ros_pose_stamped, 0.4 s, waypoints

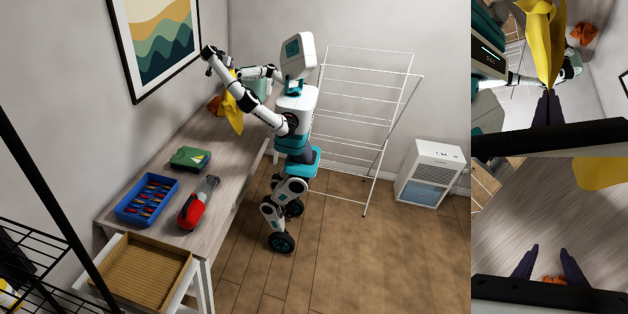R 475 -155 132, -1 0 -100, 77 64 -1, 52. L 416 88 531, -11 -84 -53, 99 -13 0, 3. Base. Camera -154 1512 1111, 28 -73 -62, -93 -36 0
right_pose: {position: {x: 0.4754, y: -0.1552, z: 0.1323}, orientation: {x: -0.426, y: -0.905, z: 0.002, w: 0.002}}
right_gripper: {position: 0.0520}
left_pose: {position: {x: 0.4156, y: 0.0884, z: 0.5314}, orientation: {x: 0.659, y: 0.575, z: -0.365, w: 0.320}}
left_gripper: {position: 0.0026}
base: {forward: 0.0000, left: 0.0000, turn_left: 0.000}

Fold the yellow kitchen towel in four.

right_pose: {position: {x: 0.4753, y: -0.1553, z: 0.1323}, orientation: {x: -0.426, y: -0.904, z: 0.002, w: 0.002}}
left_pose: {position: {x: 0.4156, y: 0.0884, z: 0.5315}, orientation: {x: 0.658, y: 0.575, z: -0.365, w: 0.320}}
left_gripper: {position: 0.0007}
base: {forward: -0.0001, left: 0.0000, turn_left: 0.000}
